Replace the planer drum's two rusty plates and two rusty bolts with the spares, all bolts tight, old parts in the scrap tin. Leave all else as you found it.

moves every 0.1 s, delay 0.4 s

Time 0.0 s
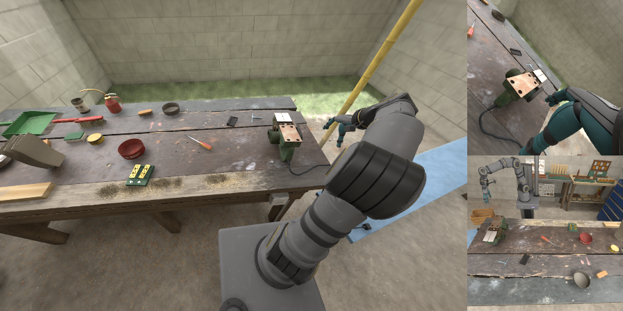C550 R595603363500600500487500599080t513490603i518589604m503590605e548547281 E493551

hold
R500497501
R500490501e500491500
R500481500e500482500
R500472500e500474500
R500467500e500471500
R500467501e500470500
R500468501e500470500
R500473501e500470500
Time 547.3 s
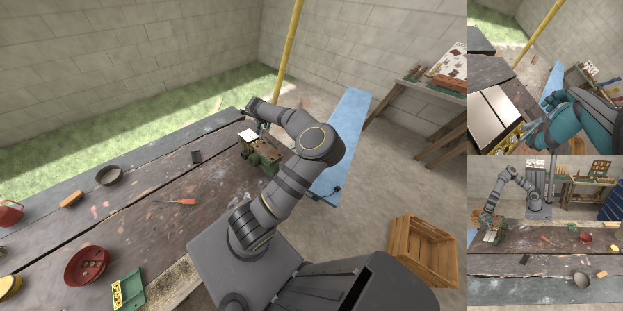C551 R536636403498600499578502563052t513507604i520572605m505571605e550567314 E462552

R498500498498561498500
R496498499499535499500
R496497500500494499500
R497497500500460500500
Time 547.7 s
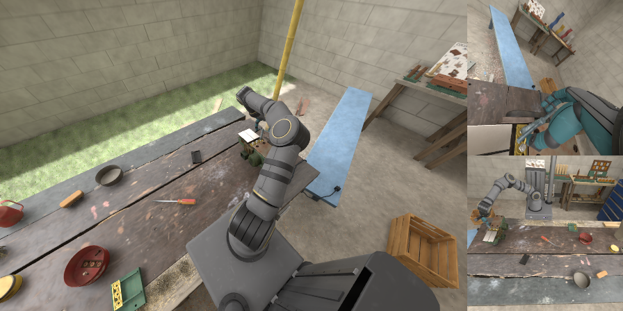C551 R537635403499600501598501481052t513507604i520572605m505571605e538575330 E462552

R498495500500434500500
R497493499500422500500
R496491498500417500500e524448440
R496491497500415499500e525457437
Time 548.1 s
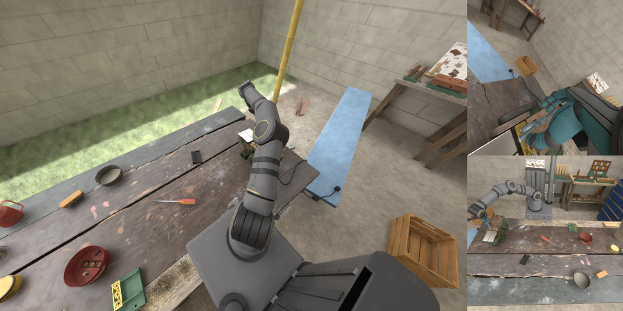C551 R537635403500600500586500450052t513507604i520572605m505571605e528582338 E462552

R496492497500415499500e527468439
R496493497500414500500e533482444
R496496496500415500500e546502453
R497496497500415500500e564529463
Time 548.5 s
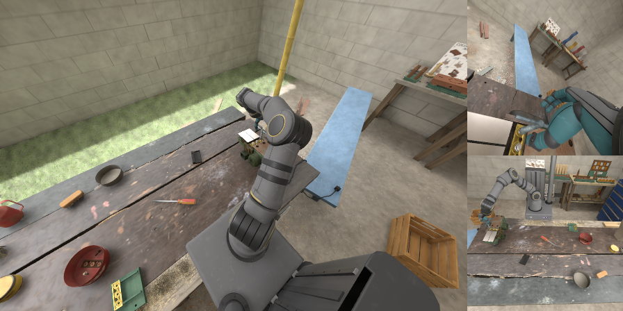C551 R536633403499600500597501525052t513507604i520572605m505571605e534566325 E462552

R500496498502416501500
R502494500503417501500
R504494500503417502500
R505496500502417502500
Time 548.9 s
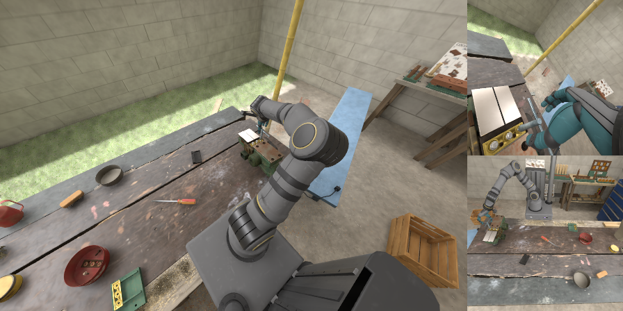C551 R535632402500600497541503591052t513507604i520572605m505571605e544559308 E462552

R504500499501416503500e511575545
R503505499500416503500e488558559
R500511498499433503500e480541552
R499516498499457503500
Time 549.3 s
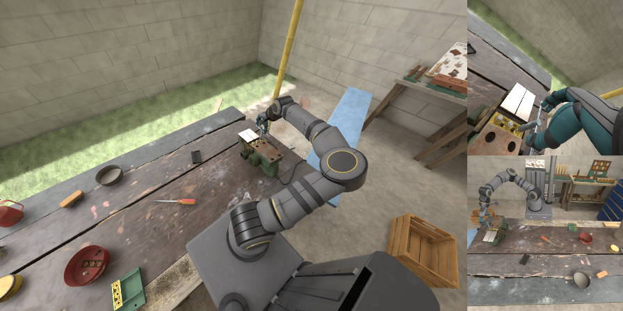C551 R535631402502600498458502591052t513507604i520572605m505571605e564577303 E462552

R498514498
hold
hold
hold
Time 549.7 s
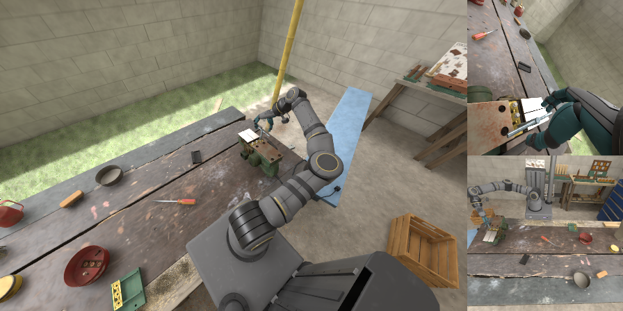C551 R536632401502600501406501533052t513507604i520572605m505571605e565596317 E462552

hold
hold
hold
R499500501500525500500
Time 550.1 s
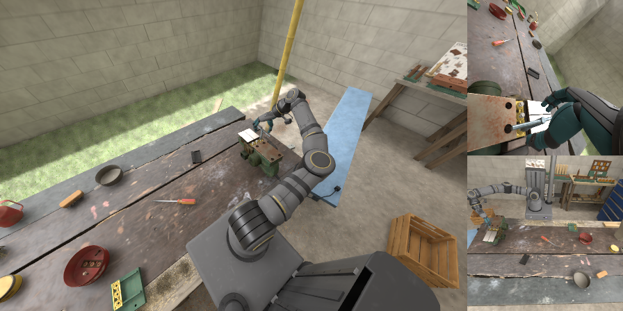C551 R536635401500600500402500522052t513507604i520572605m505571605e563599321 E462552

R499500502500550499500
R499500501500571499500e523465445
R497500501501580500500
R496500501502582501500
R496501501502582502500e460412476
R497502501502581502500e437412494
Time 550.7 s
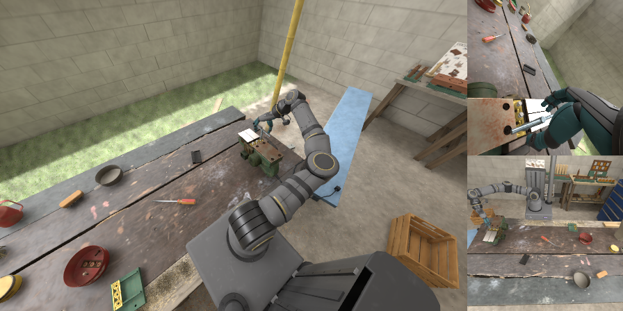C551 R536635401501600500408501539052t513507604i520572605m505571605e566597317 E462552

R498501501503581501500
R500498503503582500500e427449523
R502495504503583498500
R504494504503585498500e455498543
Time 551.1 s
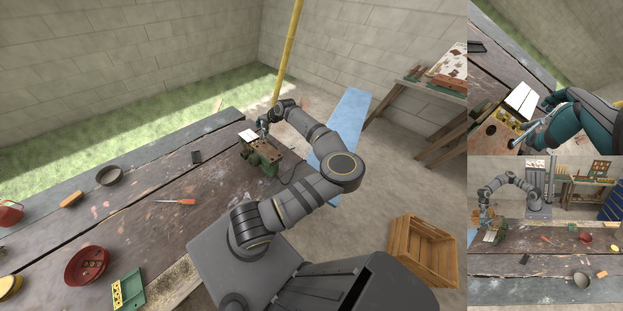C551 R535635402502600498467503594052t513507604i520572605m505571605e565578304 E462552

R504495504503586497500e465516551
R503496502502586497500e470530556
R501498501500586497500e471541559
R500499499499586498500
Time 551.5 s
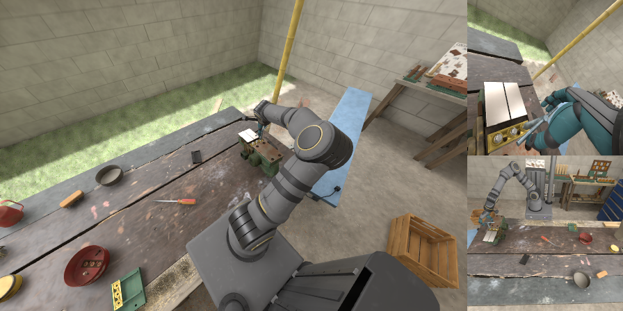C551 R535636402499600497548503588052t513507604i520572605m505571605e545560309 E462552

R499501498499584498500
R498501497498566498500
R498501497498539498500
R498500498499499499500e500501501
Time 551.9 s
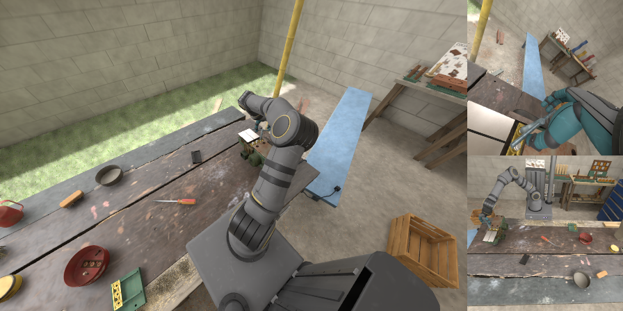C551 R537635403498600501598502518052t513507604i520572605m505571605e535566324 E462552

R498499500500463499500e515472478
R498496500500437500500
R497493500500423500500
R496491498500417500500e525449441
